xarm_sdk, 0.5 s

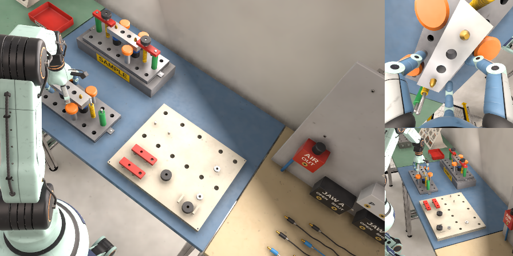R 357 302 74, 0 -2 -100, -100 -3 0, 80, tips 0 -58 147, 35 24 146, -38 23 146. Base. Camera -61 -377 1149, 48 18 -86, 57 -81 16
arm.set_servo_cartesian([357.1, 302.1, 74.5, -179.8, -1.4, -88.1])
arm.set_gripper_position(481)
arm.move_thumb(0.0, -57.7, 146.9)
arm.move_index(34.7, 24.0, 145.9)
arm.move_middle(-38.3, 23.1, 145.8)
base.move(0.0, 0.0, 0.0)

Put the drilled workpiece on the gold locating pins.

arm.set_servo_cartesian([360.9, 301.5, 88.6, -179.8, -1.5, -88.4])
arm.set_gripper_position(495)
arm.move_thumb(0.0, -49.3, 146.9)
arm.move_index(44.1, 24.6, 146.5)
arm.move_middle(-43.0, 25.1, 146.2)
base.move(0.0, -0.1, 0.0)
